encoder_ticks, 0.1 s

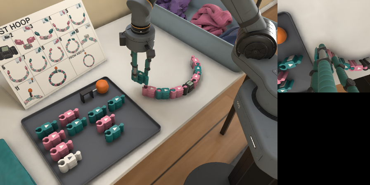R joints 69 -48 34 110 -11 43 -6, 450 -269 94, 0 1 -100, -43 -90 0, 42. Torso joints 739. Base. Camera 493 463 766, -4 -68 -73, -100 3 3
2832,1496,2431,3297,1927,2533,1978,42,739,0,0,2048

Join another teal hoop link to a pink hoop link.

2832,1507,2456,3291,1925,2509,2015,31,739,0,0,2048
